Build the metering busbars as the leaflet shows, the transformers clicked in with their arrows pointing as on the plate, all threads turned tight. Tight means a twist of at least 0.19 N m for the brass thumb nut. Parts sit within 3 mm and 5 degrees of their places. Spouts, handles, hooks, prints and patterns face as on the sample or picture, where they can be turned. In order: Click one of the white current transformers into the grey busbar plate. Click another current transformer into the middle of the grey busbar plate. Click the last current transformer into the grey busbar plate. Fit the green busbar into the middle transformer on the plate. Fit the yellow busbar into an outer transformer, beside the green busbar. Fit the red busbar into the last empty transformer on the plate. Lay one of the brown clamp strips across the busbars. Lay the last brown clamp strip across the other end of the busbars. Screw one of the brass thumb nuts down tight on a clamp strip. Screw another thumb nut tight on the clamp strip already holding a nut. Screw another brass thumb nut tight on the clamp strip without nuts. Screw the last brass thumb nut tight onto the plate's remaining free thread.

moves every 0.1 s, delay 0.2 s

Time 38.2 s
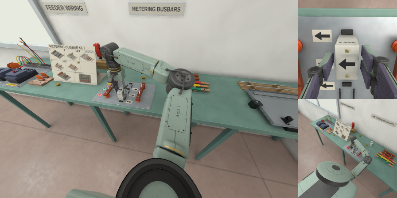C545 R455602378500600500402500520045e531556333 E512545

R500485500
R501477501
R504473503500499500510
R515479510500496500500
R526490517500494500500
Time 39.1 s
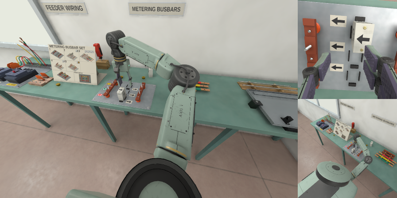C545 R468590387500600499400500509055e535551330 E512545

R545500529501489500500
R537500525500491499500
R526499517500494499500
R515499510501496499500
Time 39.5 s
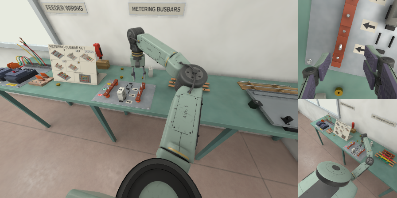C545 R489590400499600499400499492055e538550329 E512545

R507500505
hold
R499500500500500500500
hold
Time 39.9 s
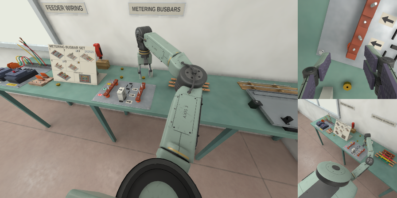C545 R495590405500600500401500487055e538551329 E512545

R500500500 B501500500
B508500500
B520500500
B535500500
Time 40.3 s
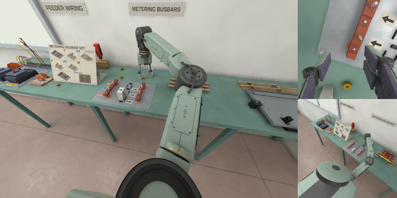C545 R495589405500600500401500487055e538551329 E512545

B547500499
B555500499
B559500499
B560500499
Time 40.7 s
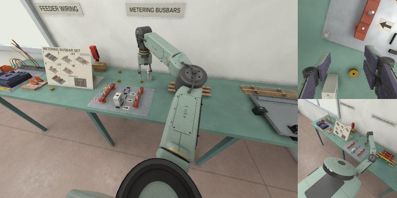C545 R495590405500600500401500487055e538551326 E512545

B557500499
B549500500
B539500500
B524500500
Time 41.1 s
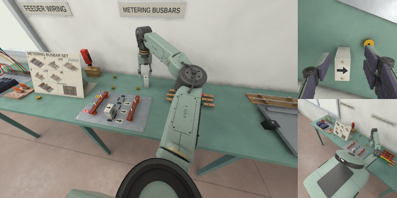C545 R495590404500600499401500487055e538550326 E512545

B511500500
hold
hold
hold
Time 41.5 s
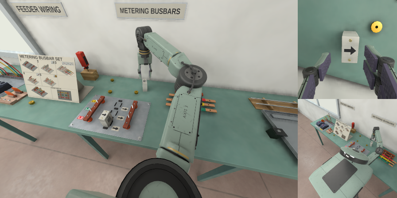C545 R495590404500600499401500487055e538551329 E512545

hold
hold
hold
R499505500500501500500
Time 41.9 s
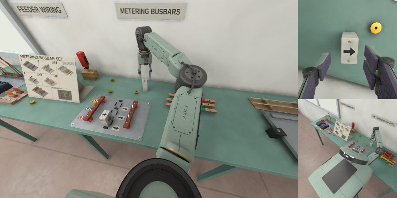C545 R495590404500600500401500487055e538551329 E512545

R498509500500502500500
R497511501500502500500
R498509501500502500500
R499506500
hold
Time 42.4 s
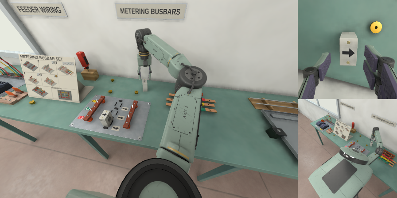C545 R494593405500600500401500489055e539552329 E512545

R500500500
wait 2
R500502500
R500504500
R500505500
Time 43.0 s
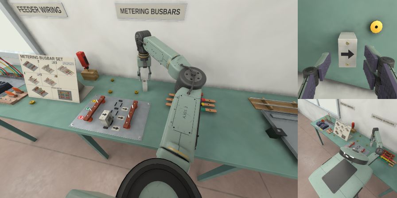C545 R494594405500600500400500490055e539553329 E512545

R500505500
R500505500501501500500
R500505500
R500505500
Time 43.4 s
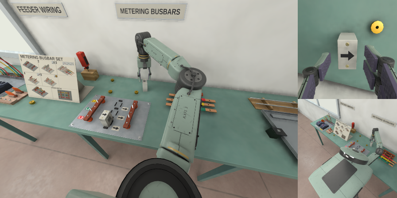C545 R494596405500600500400500490055e539554329 E512545

R500505500
R500505500
R500505500
R500505500
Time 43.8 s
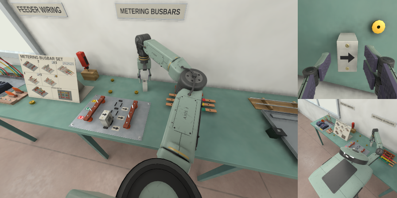C545 R494598405500600501400500491055e540555329 E512545

R500506500
R500506500
R499505500
R499505500
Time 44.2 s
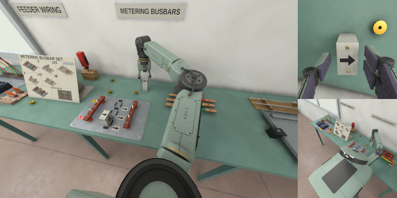C545 R494601405500600500400500491055e541556329 E512545

R500505500
hold
hold
R500500500500500500465
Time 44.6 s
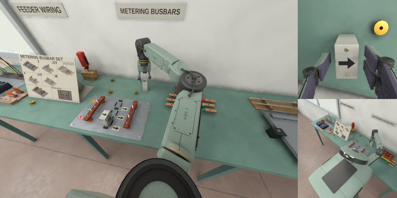C545 R493603405500600501400500491055e541557329 E512545

hold
hold
hold
hold
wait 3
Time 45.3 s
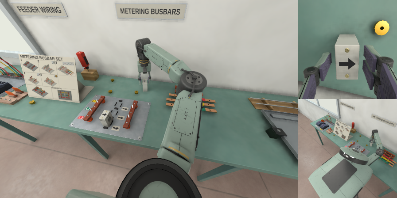C545 R494603405500600500400500491050e541557329 E512545

hold
hold
hold
hold
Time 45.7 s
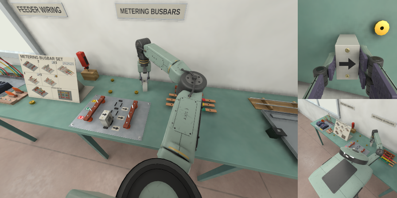C545 R493603405500600501400500491033e541557329 E512545

hold
hold
hold
hold
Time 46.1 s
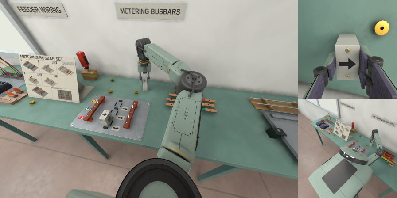C545 R493603405500600501400500491033e541557329 E512545

R500494500500505500500
R500487499500512500500
R498476497500524500500
R496468495500535500500
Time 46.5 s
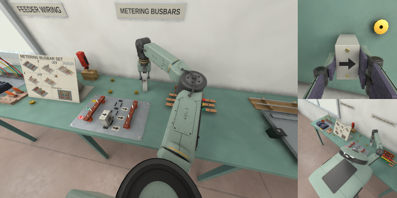C545 R494601405500600500400500500033e541556329 E512545

R492464491500543500500
R489465487500548501500
R486471482500548501500
R484475478500550501500
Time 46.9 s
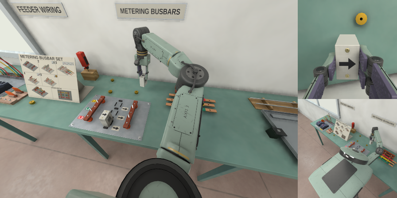C545 R490587401500600501417500556033e539547328 E512545

R480480475500550501500
R477483472500550501500
R475486469500550501500
R474490467501550501500
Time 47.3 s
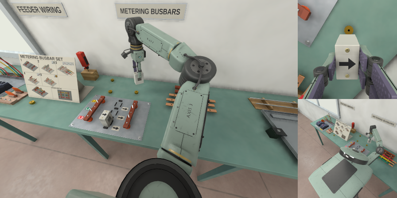C545 R482578390499600502477498597033e540539324 E512545

R473493465501549500500
R472496464500547500500e497486493
R470498462501548501500e496491496
R470501462501548500500e494496501
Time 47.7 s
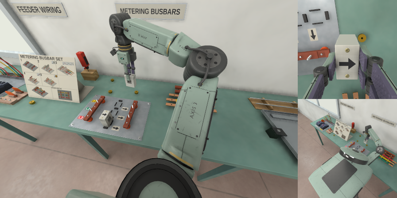C545 R472575377501600503540496592033e540533320 E512545

R470505461500547500500e491497503
R468509460500548500500e488499505
R470518462501547499500e486509511
R470528463501547499500e485520518
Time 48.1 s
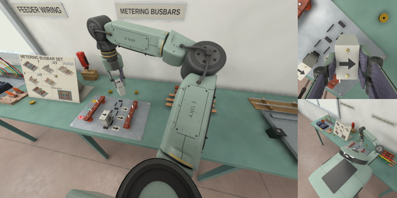C545 R457577358504600503593495536033e536530320 E512545

R477537471500537500500e488531521
R486540482500523500500e493530517
R493534491500512500500e498521510
R497521497
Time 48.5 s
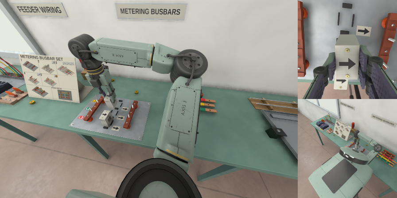C545 R447592346507600502598494483033e531540328 E512545

R500510499
hold
hold
R500500500
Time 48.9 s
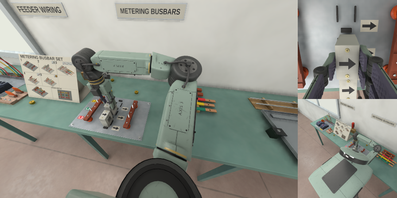C545 R446598345507600502598494480033e531543329 E512545

hold
R500501501
R500503501
R499505501
R499505501
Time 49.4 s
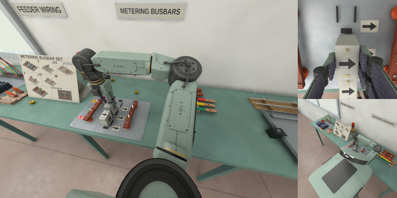C545 R446598345507600502598494480033e531543329 E512545

R500505500
R499503499
R498501499500500501500
R499500499499500502500
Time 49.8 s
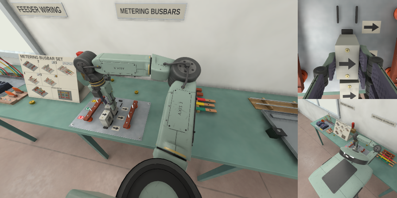C545 R446601345507600502598494480033e531544329 E512545

R501500500498500504500
R502500501498500505500
R502501501499500505500
R502503501
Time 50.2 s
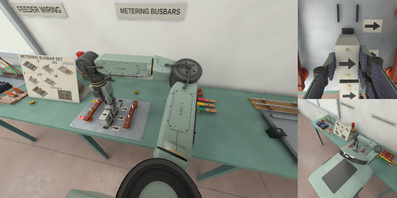C545 R446601345503600500598497480033e532545329 E512545

R501504501
R500504500
R500505500
R500507500
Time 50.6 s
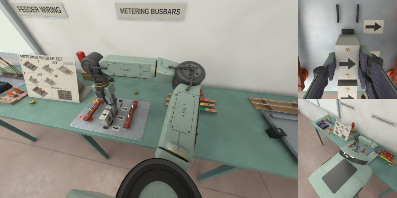C545 R447602346500600500598500480033e535547329 E512545

R500509501
R499510501
R499512501
R499514501
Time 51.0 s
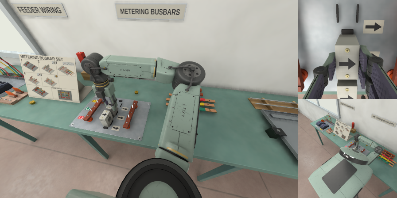C545 R447602346500600500598500480033e535548329 E512545

R500517501
R499501501
hold
hold
hold
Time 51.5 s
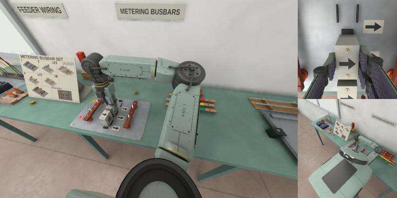C545 R447602345500600500598500480033e536547329 E512545

hold
hold
R499501500
R499500500
R499499500
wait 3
R499499500499500500512
hold
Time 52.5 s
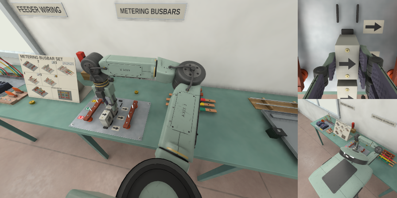C545 R447602346500600500598500480033e536547329 E512545

hold
R500500500500500500500
hold
hold
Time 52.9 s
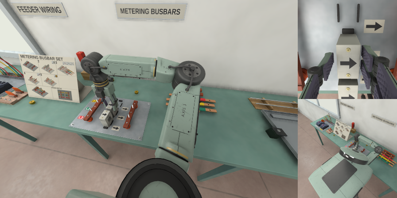C545 R447602346500600499598500480045e535547329 E512545

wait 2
R500492500
R500482500
R502467502500496500500
R504456505501489500500
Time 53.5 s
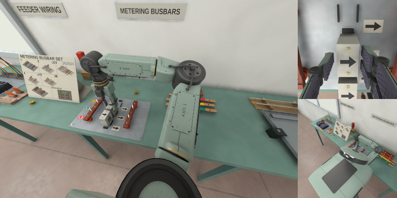C545 R447598346500600499598500480045e535545328 E512545

R508456511502476501500
R512462516502462501500
R516472520503454500500
R517478522504450500500
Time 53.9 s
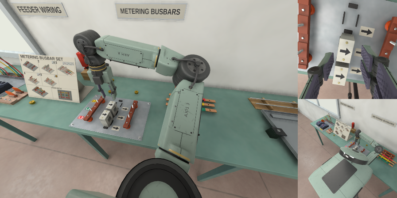C545 R450580350498600501599502514045e536541327 E512545

R518480523505448500500e508500497
R517480522505448499500e507498496
R517480522506449498500e505498497
R517481523506447497500e506493494
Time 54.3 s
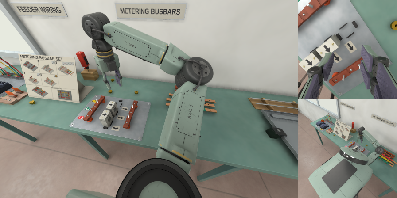C545 R456572358496600505570499571045e538543326 E512545

R517481522506449497500e504494496
R517480521506449497500e503501499
R517481522507448496500e504494495
R517481523507448495500e503491494
